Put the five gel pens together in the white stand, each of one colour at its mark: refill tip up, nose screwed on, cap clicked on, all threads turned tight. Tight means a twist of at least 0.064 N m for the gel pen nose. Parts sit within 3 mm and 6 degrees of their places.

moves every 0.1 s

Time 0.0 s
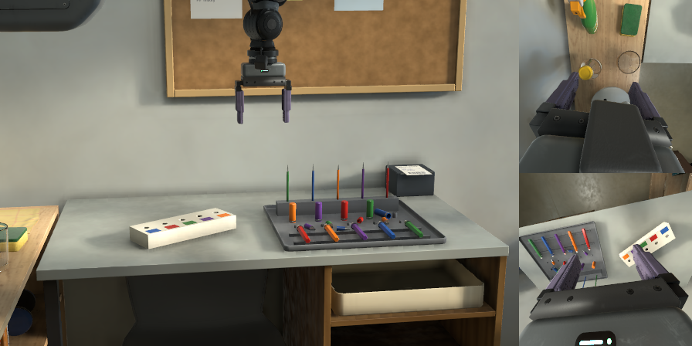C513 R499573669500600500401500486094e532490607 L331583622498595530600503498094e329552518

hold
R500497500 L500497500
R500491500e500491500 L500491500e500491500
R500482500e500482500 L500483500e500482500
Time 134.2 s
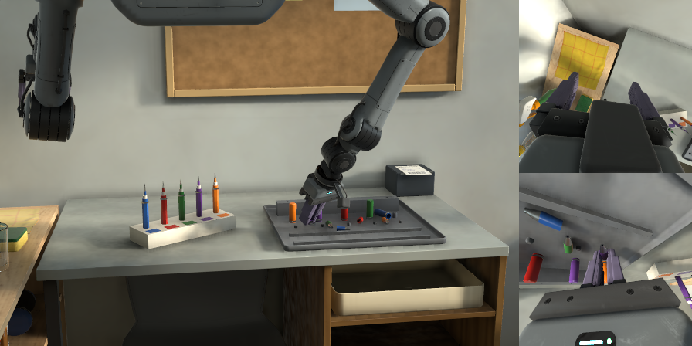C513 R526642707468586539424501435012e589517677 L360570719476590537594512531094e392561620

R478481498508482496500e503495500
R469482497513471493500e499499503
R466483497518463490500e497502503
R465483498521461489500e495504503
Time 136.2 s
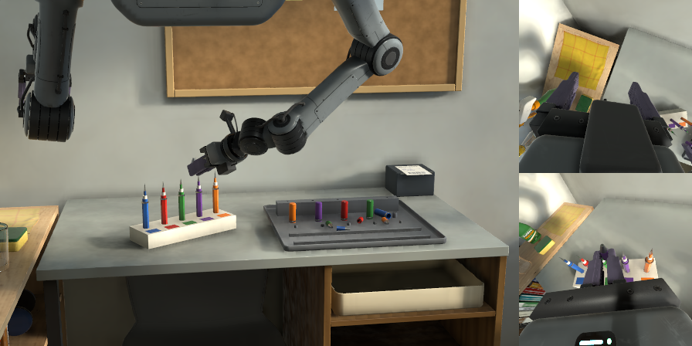C513 R454608700429548552563510577012e565534685 L360570719476590537594512531094e392561620

R489497499514492493500
R495499500507496497500
hold
R500500500
R500500500500500500500
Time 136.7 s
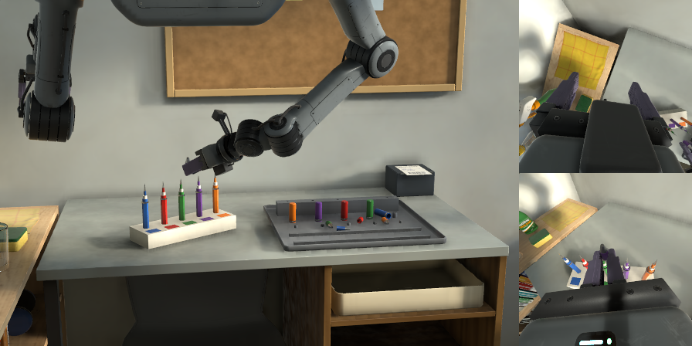C513 R452608700428546552559500581012e562535686 L360570719476590537594512531094e392561620

hold
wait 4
R504500505
R508500511500500499500
R511501514
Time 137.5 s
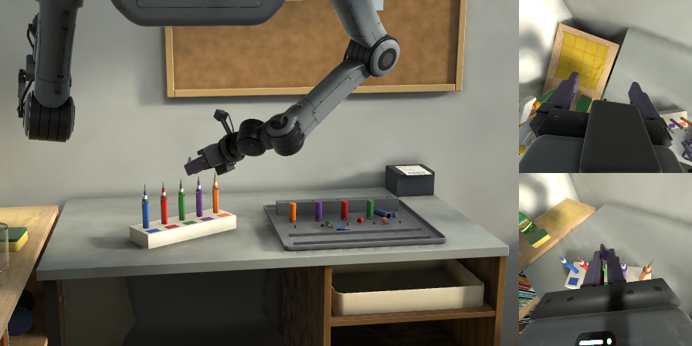C513 R454608702428546552559500581012e563534686 L360570719476590537594512531094e392561620

R510503514
R509504511
R506503508
R504504505
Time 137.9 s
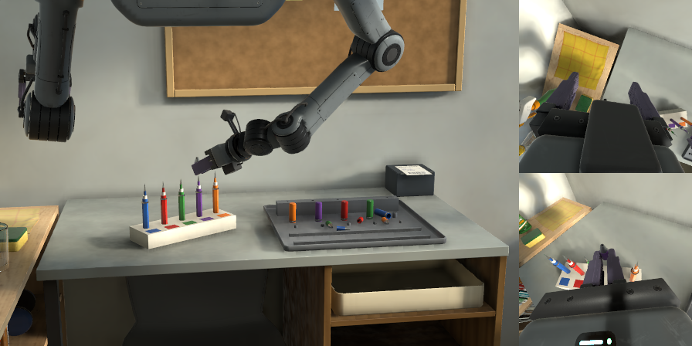C513 R458609707428546552559500581012e566531687 L360570719476590537594512531094e392561620

R502505503
R501508501
R500510500
R499512500
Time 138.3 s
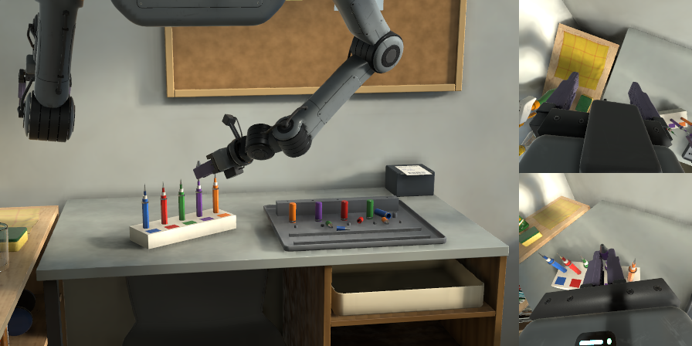C513 R458612708428546552559500581012e565533687 L360570719476590537594512531094e392561620

R500513500
R500512499
R500509500
R500505501500500499500
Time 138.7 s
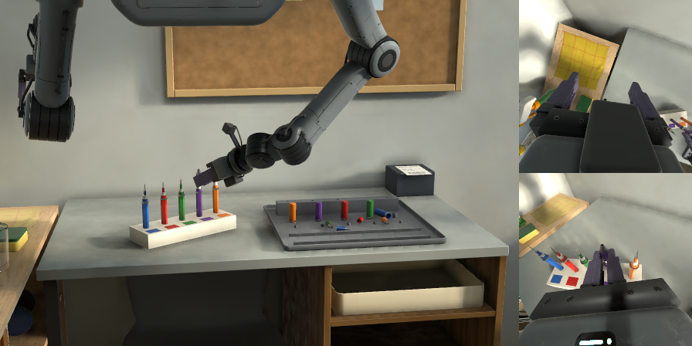C513 R458617708428546552559500581012e563535685 L360570719476590537594512531094e392561620

R500503500
hold
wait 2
R500500500500500500510
hold
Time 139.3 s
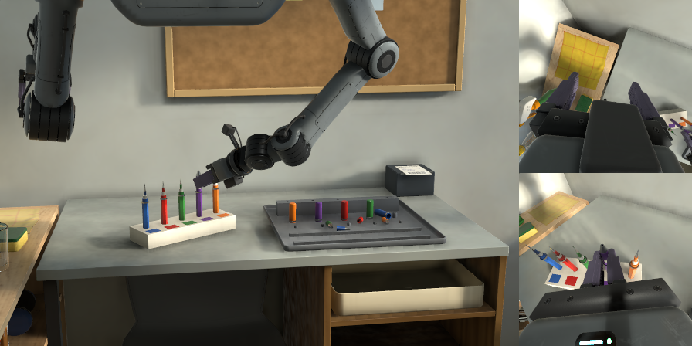C513 R458618708429547552559499581012e562535685 L360570719476590537594512531094e392561620

hold
hold
hold
hold
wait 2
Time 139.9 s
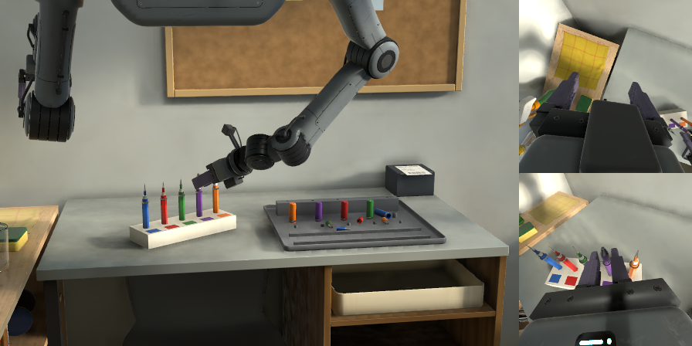C513 R458618708429547552559499581022e562535685 L360570719476590537594512531094e392561620

R504494497
R508487494
R511484492
R510483493500499500500
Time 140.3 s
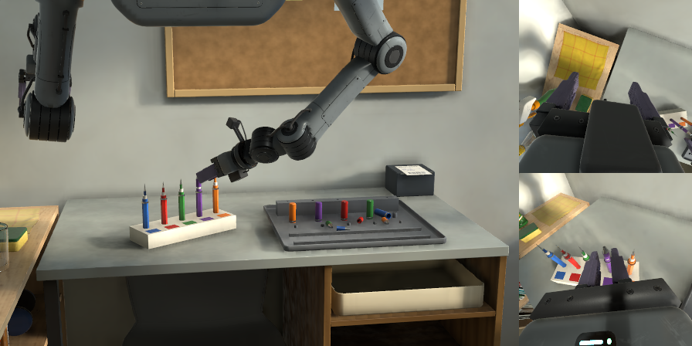C513 R462613705429547552559499581022e567533685 L360570719476590537594512531094e392561620

R505486495498494497500e517485501
R499491498496488494500
R495495499494481489500
R494498498493475485500
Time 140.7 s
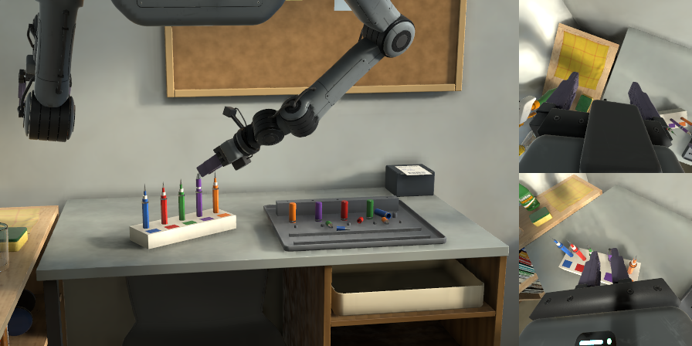C513 R461609704426559533540499592022e572523690 L360570719476590537594512531094e392561620

R495499498494472483500
R496500498495471481500
R497501499497471480500
R498501501499470480500
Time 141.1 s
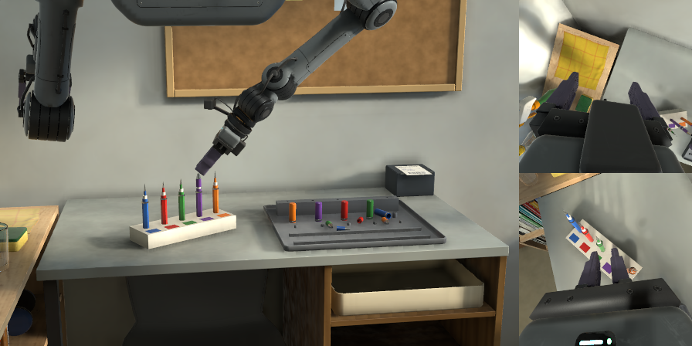C513 R460609703439579500497498600022e564508704 L360570719476590537594512531094e392561620

R498501502501469480500
R498501503504468479500e447477525
R499501503507468480500
R498501504508467481500
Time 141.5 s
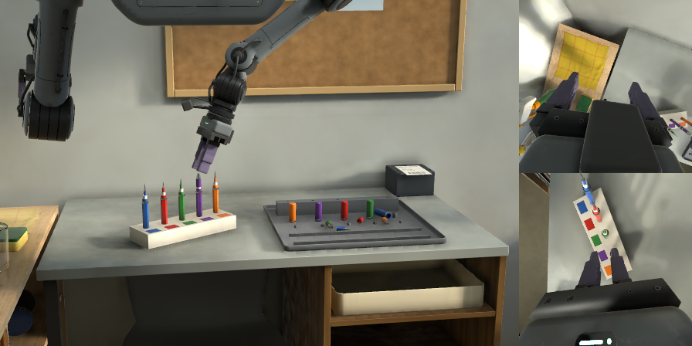C513 R459609705468594484451499587022e542498715 L360570719476590537594513531094e392561619

R498502506511466483500
R497502507513466485500e444487504
R499504506513468487500e455496499
R499507505512472490500
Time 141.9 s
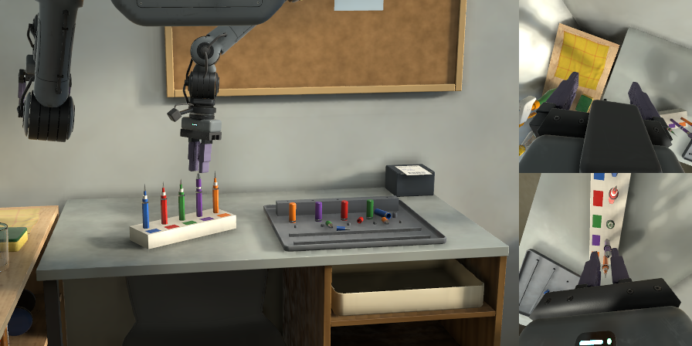C513 R458611707495600493415499553022e519492717 L360570719476590537594512531094e392561620

R499514503509479494500
R499520502505486497500
R500518501503493498500
R500512500
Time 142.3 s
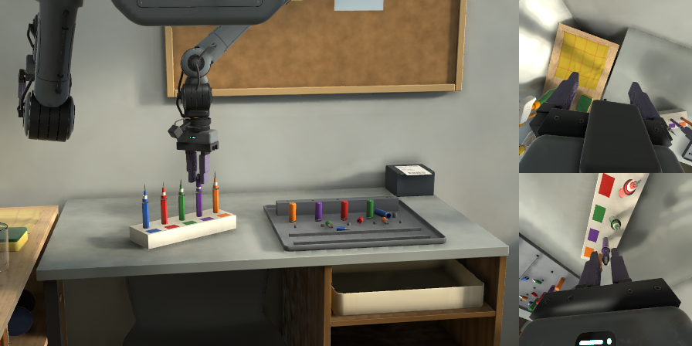C513 R458617708500600500407500537022e510495715 L360570719476590537594512531094e392561620

R500506500
hold
R500500500
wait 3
R500500501500500500477
hold
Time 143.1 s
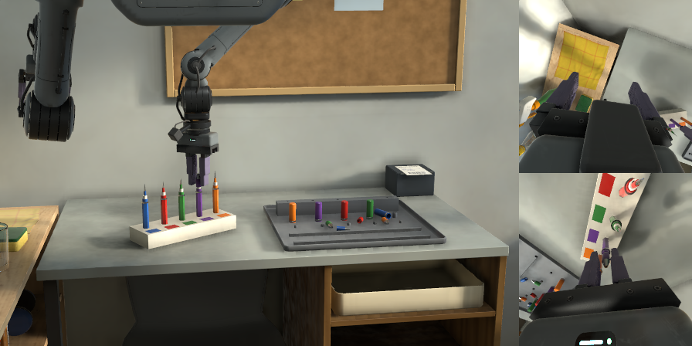C513 R458619708500600500407500537022e509496715 L360570719476590537594512531094e392561620

hold
hold
hold
hold
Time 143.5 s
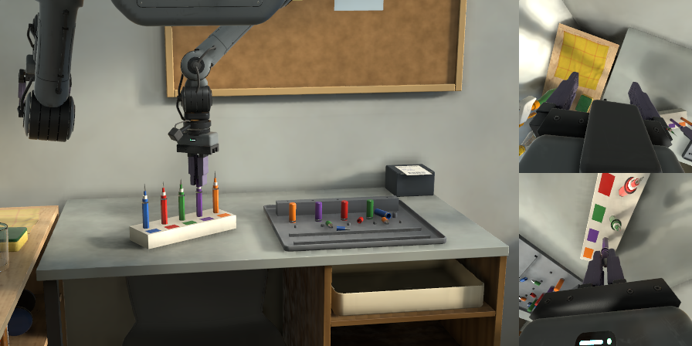C513 R458619708500600500407500537012e509496715 L360570719476590537594512531094e392561620

hold
hold
R500500500500522501504
R499500500500543501500e521523498
R500500500500551500500
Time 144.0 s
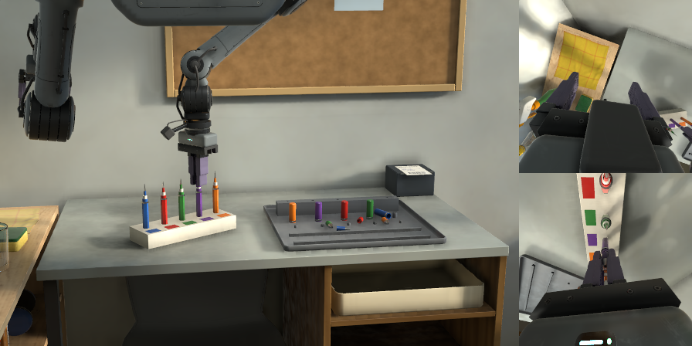C513 R458619708500600500430500572012e513500714 L360570719476590537594512531094e392561620

R500500500500551500500
R500500500500551501500
R500501500500552501500
R500501501500552500500
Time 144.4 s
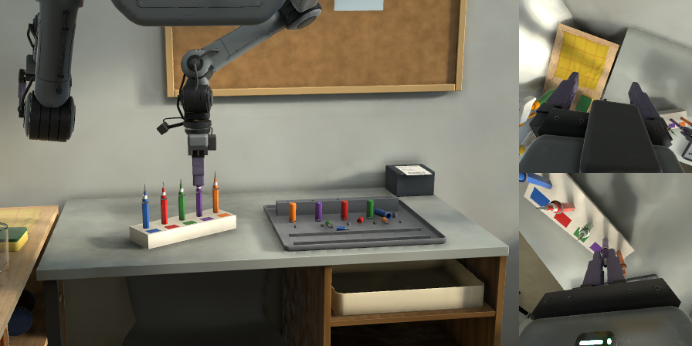C513 R458619708500600500502500600013e520509712 L360570719476590537594512531094e392561620

R500501501500551500500
R500500500500551500500
R500500500500552500500
R500500500500552500500e506512494
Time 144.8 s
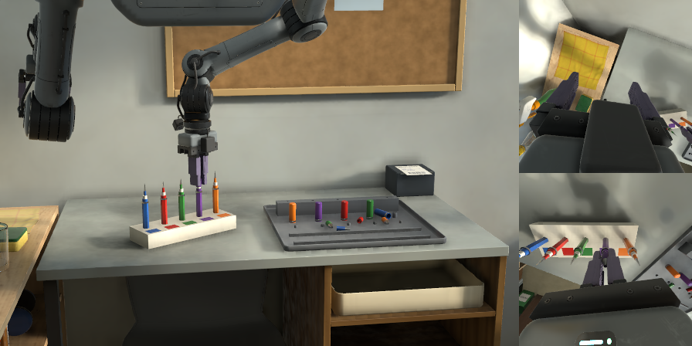C513 R458619708500600500572500569013e524516709 L360570719476590537594512531094e392561620

R500501500500551500500
R500501500500551500500
R500500500501551500500
R500500501501552500500
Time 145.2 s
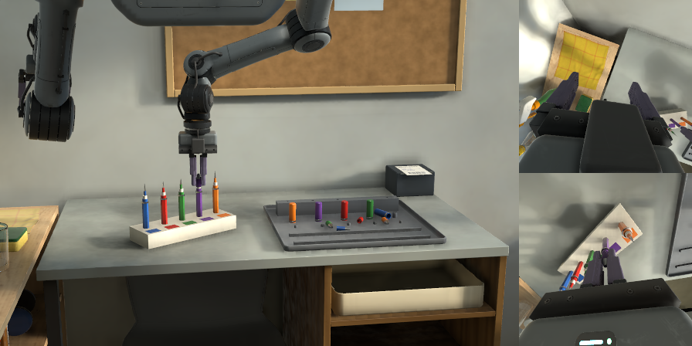C513 R458619708500600500600500499013e526522706 L360570719476590537594512531094e392561620

R500500501500552500500
R500501501500551500500
R500501500500551500500e501509494
R500501500500551500500e500502499
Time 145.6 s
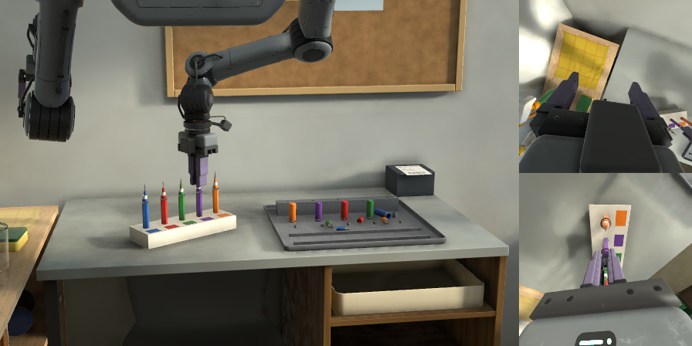C513 R458619708500600500570500429013e528527702 L360570719476590537594512531094e392561620

R500500500500551500500e500501499
R500500500500552500500e499499500
R500500500500552500500e500499500
R500500500500551500500e500499501
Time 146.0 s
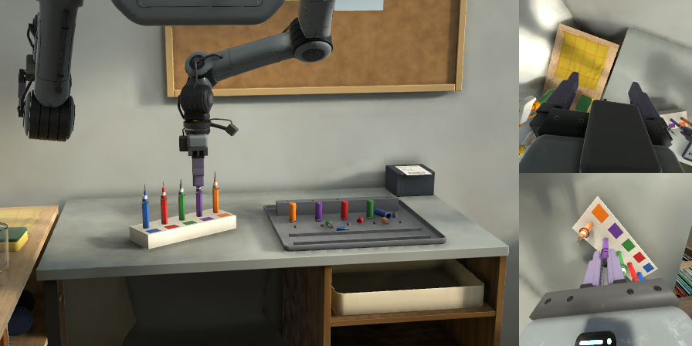C513 R458619708500600500509500400013e528527702 L360570719476590537594512531094e392561620

R500500500500551500500e500502499
R500500500500552500500e500502499
R500500500500552500500e500499500
R500500501500551500500e501501499
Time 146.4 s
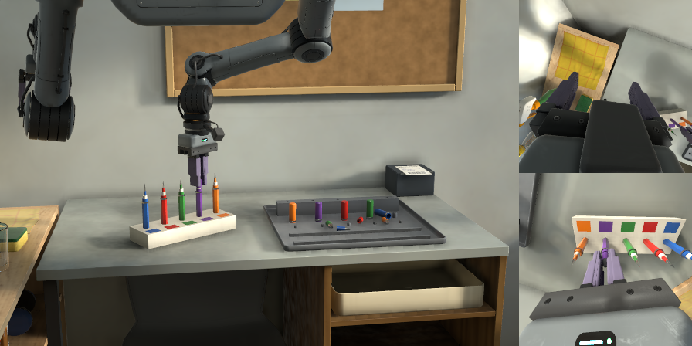C513 R458619708500600500429500430013e528528702 L360570719476590537594512531094e392561620

R500500501500550500500
R500500500500540500500
R500500500500527500510
R500500500500514500507
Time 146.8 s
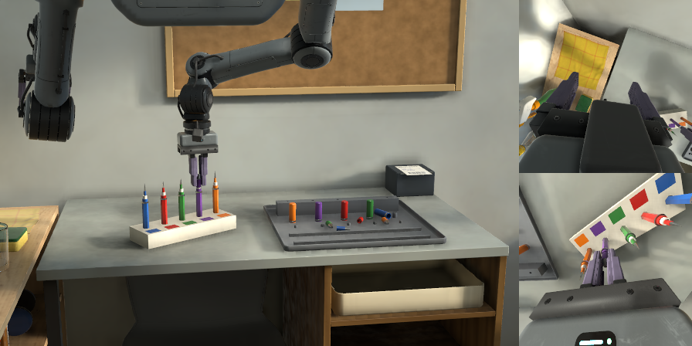C513 R458619708500600500403500475013e528531700 L360570719476590537594512531094e392561620

hold
hold
hold
hold
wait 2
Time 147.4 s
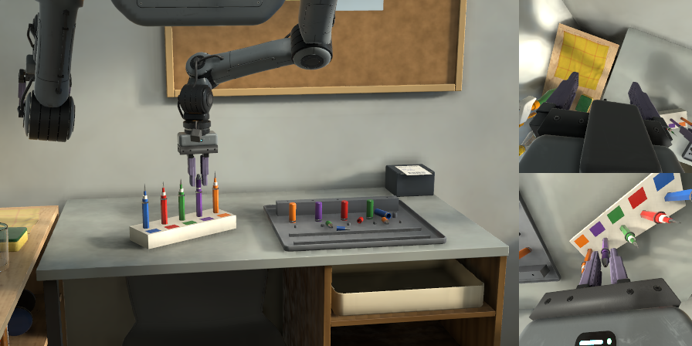C513 R458619708500600500403500476020e528531699 L360570719476590537594512531094e392561620

R500500500500479500500e501492506
R500500500500457500500
R501500501500450500500
R500500500500450500500
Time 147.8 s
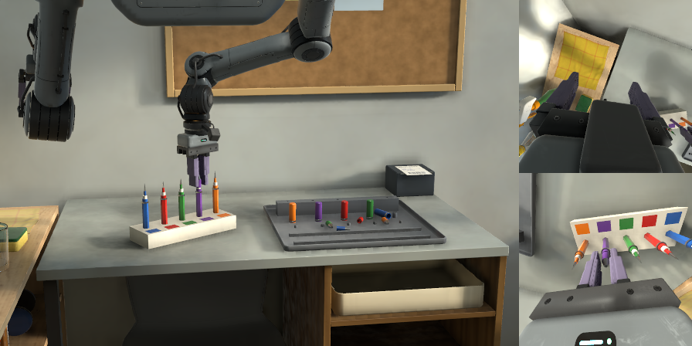C513 R458619708500600500434500425020e527527703 L360570719476590537594512531094e392561620

R500500500500450500500e497485510
R500500500500450500500
R500499500500450500500
R500500499500450500500
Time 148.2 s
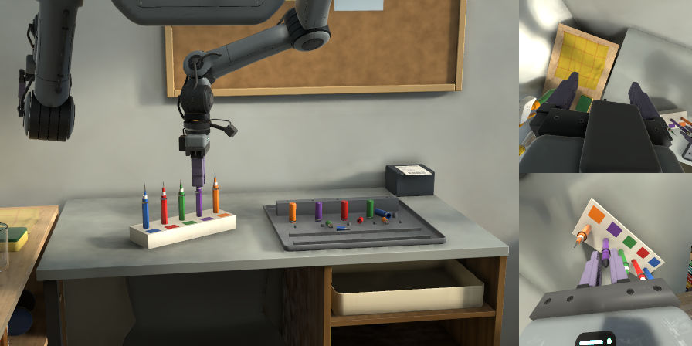C513 R458619708500600500503500400020e526521706 L360570719476590537594512531094e392561620

R500500500500449500500
R500500500500449500500e492483509
R500500500500450500500
R500499500500450500500
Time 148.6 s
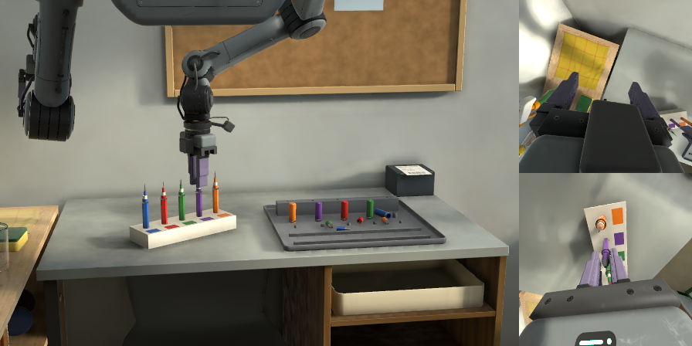C513 R458619708500600500572500431020e523514710 L360570719476590537594512531094e392561619

R500500499500450500500
R499500500500450500500e489483507
R500500500500450500500
R500499500500449500500
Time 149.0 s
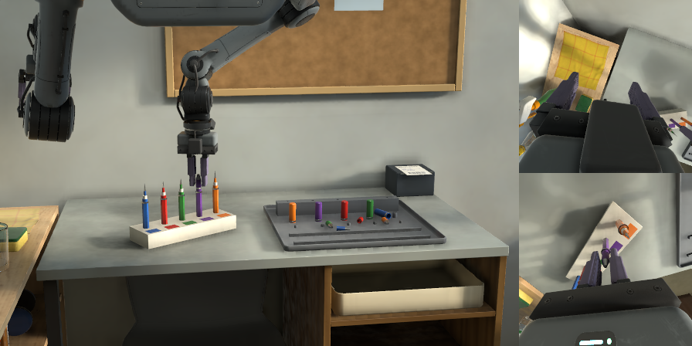C513 R458619708500600500600500500020e519507713 L360570719476590537594512531094e392561620

R500500500500450500500
R500500500500450500500
R500500500500450500500e493490502
R500499501500450500500e499498500
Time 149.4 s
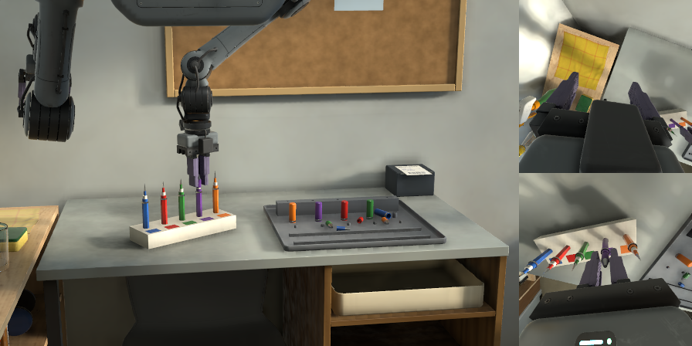C513 R458619708500600500572500569020e514502714 L360570719476590537594512531094e392561620

R500500500500450500500e502501500
R500500500500450500500e501501500
R500500500500449500500e500500500
R500500500500451500500e499498500
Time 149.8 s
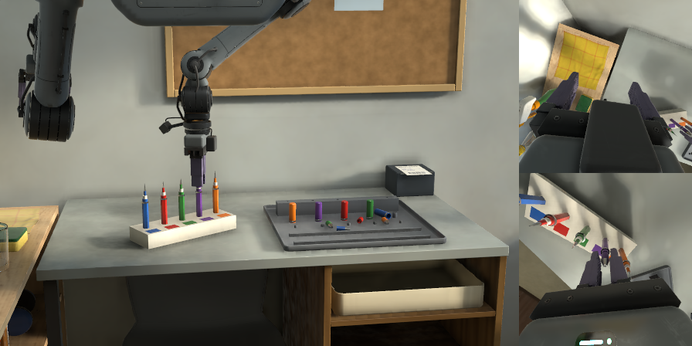C513 R458619708500600500504500600020e515502714 L360570719476590537594512531094e392561620

R500500500500461500500e500500500
R500500500500474500500
R500500500500487500500
hold
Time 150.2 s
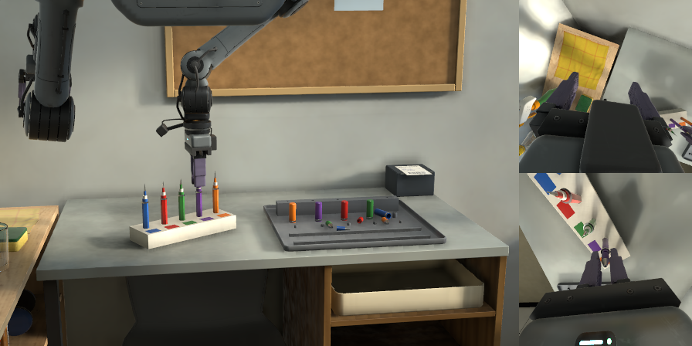C513 R458619708500600500471500596020e514501714 L360570719476590537594512531094e392561620

R500500500500499500500
R501500500500500500480
hold
hold
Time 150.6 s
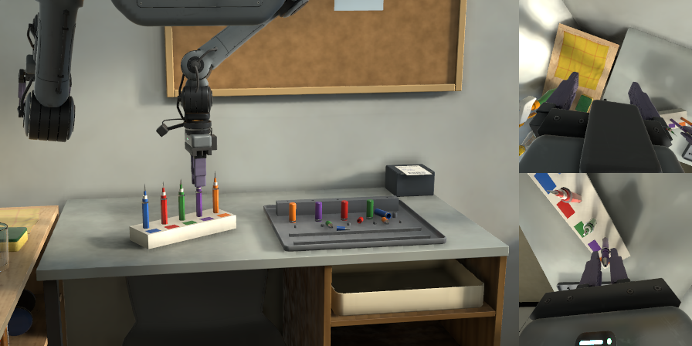C513 R458619708500600500470500596020e514501714 L360570719476590537594512531094e392561620

hold
hold
hold
hold
hold
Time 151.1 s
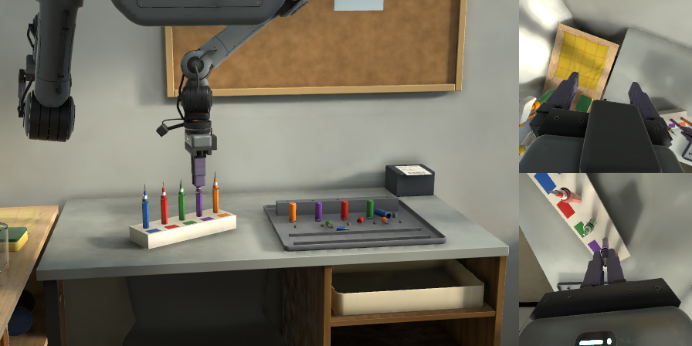C513 R458619708500600500471500596013e514501714 L360570719476590537594512531094e392561620

R500500500500521500504
R500500500500543500500
R500501500500551500500
R500501500500551500500
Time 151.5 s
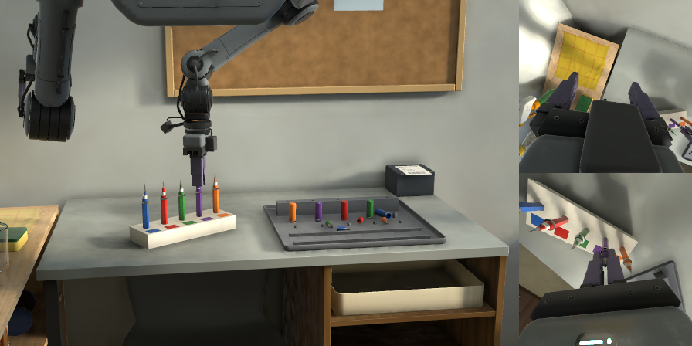C513 R458619708500600500522500598013e518506713 L360570719476590537594512531094e392561620

R500500500500550500500
R500500500500550500500
R500500500500551500500
R500501501500551500500
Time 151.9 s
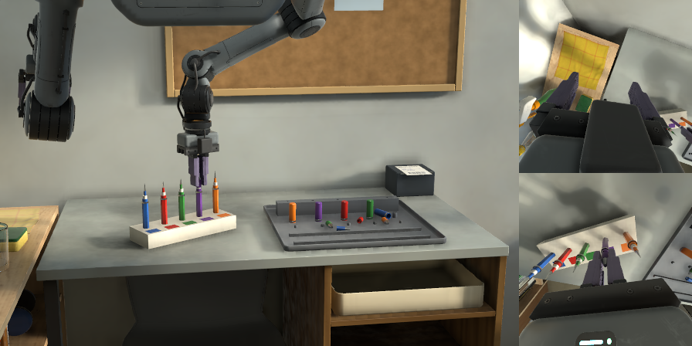C513 R458619708500600500583500555013e523514710 L360570719476590537594512531094e392561620

R500501501500551500500
R500501501500551500500
R500500500501551500500
R500500500501551500500e503512493
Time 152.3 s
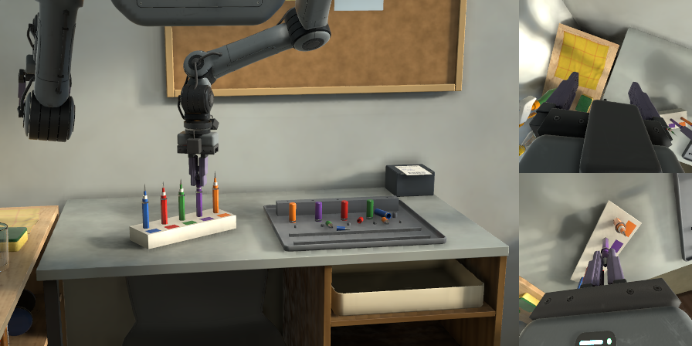C513 R458619708500600500596500472013e526521707 L360570719476590537594512531094e392561620

R500501501500551500500
R500501501500551500500
R500501500500551500500
R500500500500551500500
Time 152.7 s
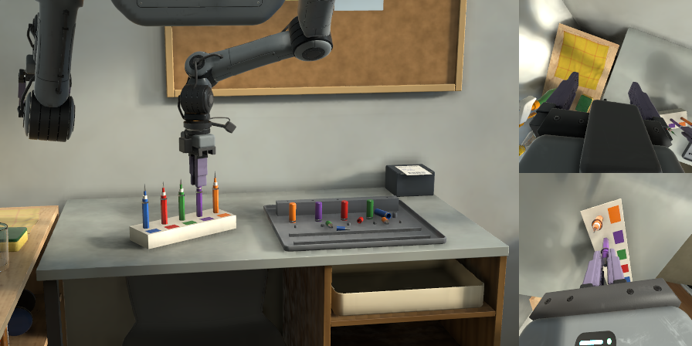C513 R458619708500600500548500413013e528527703 L360570719476590537594512531094e392561620

R500500500500551500500e501505496
R500500500500550500500e499500500
R500500500500550500500e499499501
R500500500500551500500e499499501
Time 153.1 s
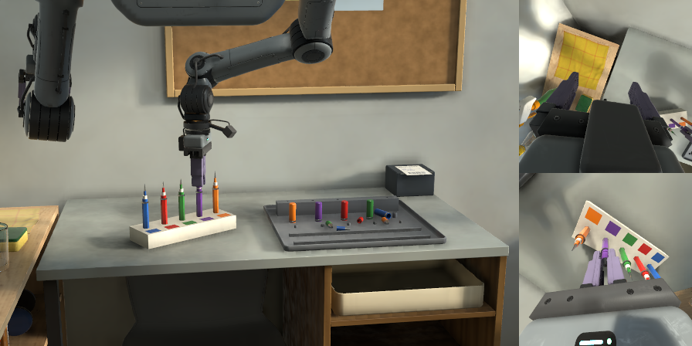C513 R458619708500600500474500403013e528528702 L360570719476590537594512531094e392561620

R500500500500551500500e500501499
R500500500500551500500e500501499
R500500500500551500500e501502499
R500500501500549500500
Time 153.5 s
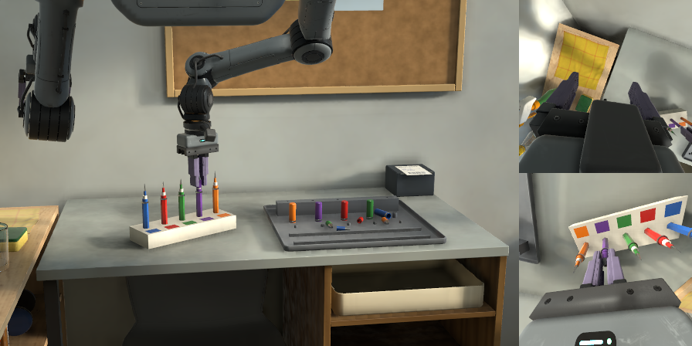C513 R458619708500600500419500441013e528529702 L360570719476590537594512531094e392561620

R500500501500539500500
R500501500500527500510
R500501500501514500507
hold
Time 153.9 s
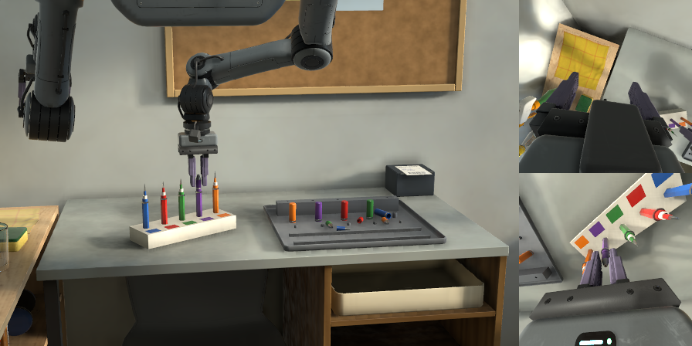C513 R458620708500600500402500481023e528532699 L360570719476590537594512531094e392561620

R500500500
R500500500500500500500
hold
R500500500
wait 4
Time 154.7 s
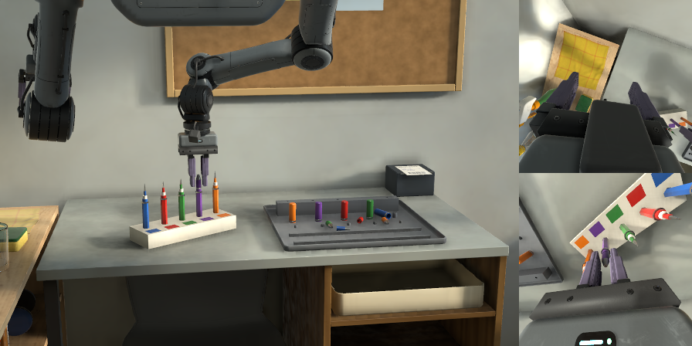C513 R458620708500600500402500481020e528532699 L360570719476590537594512531094e392561620

R500500500500479500500
R500500500500457500500e499487510
R500499500500450500500
R500499500500450500500
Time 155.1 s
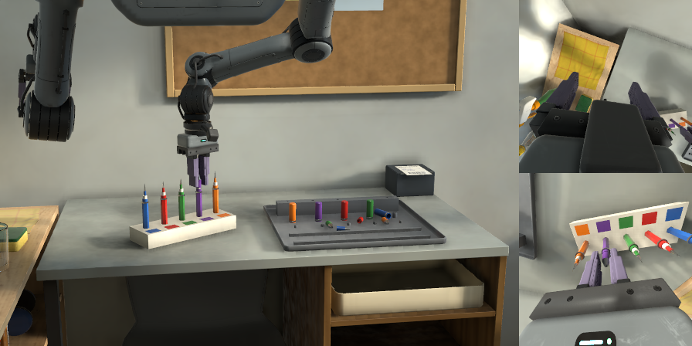C513 R458619708500600500430500429020e528528702 L360570719476590537594512531094e392561620

R500500499500450500500
R500500500500449500500
R500500501500449500500e494484510
R500500500500450500500
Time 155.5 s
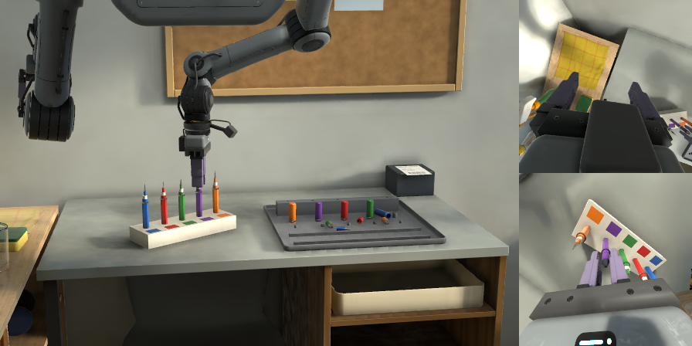C513 R458620708500600500500500400020e526522706 L360570719476590537594512531094e392561620

R500500500500450500500
R500500499500450500500
R500500500500449500500e491483509
R500500500500449500500
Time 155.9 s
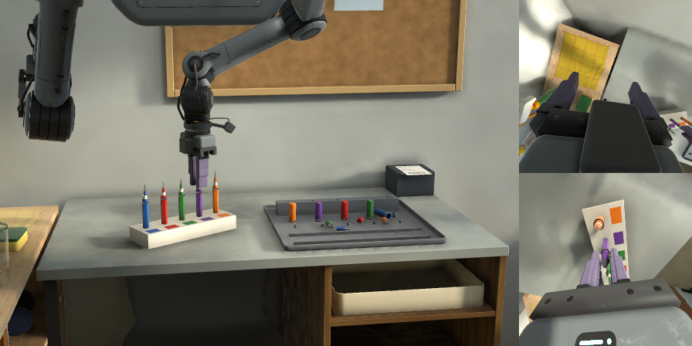C513 R458620708500600500569500428020e523515710 L360570719476590537594512531094e392561620

R500499500500450500500
R500499500500450500500
R500500501500450500500
R500500500500450500500e487482506
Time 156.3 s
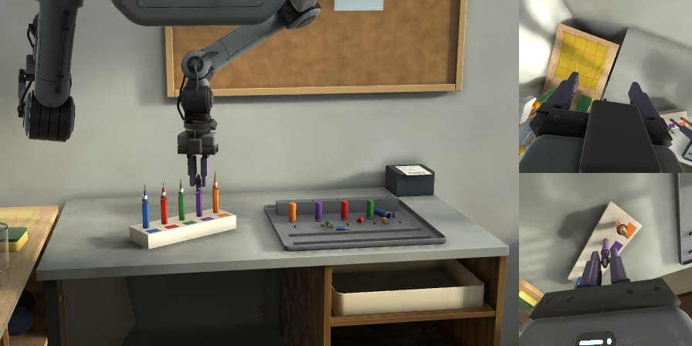C513 R458620708500600500600500496020e519508713 L360570719476590537594512531094e392561620

R499500499500450500500
R500500500500449500500
R500500500500450500500e493490502
R500499501500450500500e499498500
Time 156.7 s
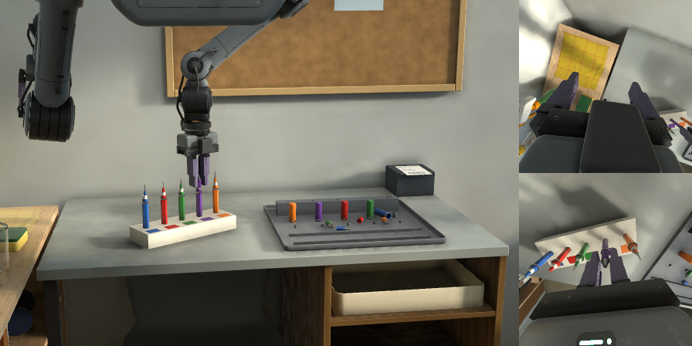C513 R458620708500600500575500566020e514502714 L360570719476590537594512531094e392561620

R500500500500450500500e501500500
R501500500500450500500e501500500
R500500499500449500500e502501500
R500500500500451500500e502501500
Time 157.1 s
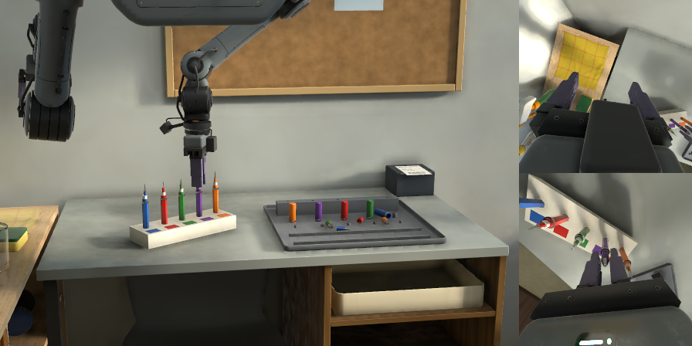C513 R458620708500600500508500600020e515502714 L360570719476590537594512531094e392561620

R500500500500461500500e502501500
R500500500500473500500
R500500500500486500500
hold
